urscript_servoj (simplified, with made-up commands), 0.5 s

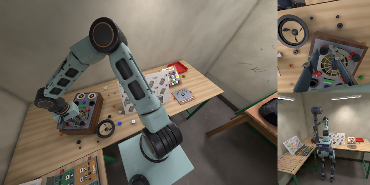R joints -6 49 58 107 -51 55 -97, 340 359 956, 0 0 -100, -11 99 0, 33. Torso joints 419. Base. Head -24 52. Camera -12 105 1548, 56 -25 -79, -41 -91 0
servoj([-0.1114, 0.8470, 1.0187, 1.8760, -0.8974, 0.9585, -1.7014])
rq_move(194)
set_torso([0.419])
set_base([0.000, 0.000, 0.0000])
set_head([-0.4205, 0.9089])

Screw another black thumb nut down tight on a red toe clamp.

servoj([-0.0215, 0.9860, 1.1907, 1.8758, -1.0615, 1.0881, -2.6753])
set_base([0.000, 0.000, -0.0001])
set_head([-0.4194, 0.9083])
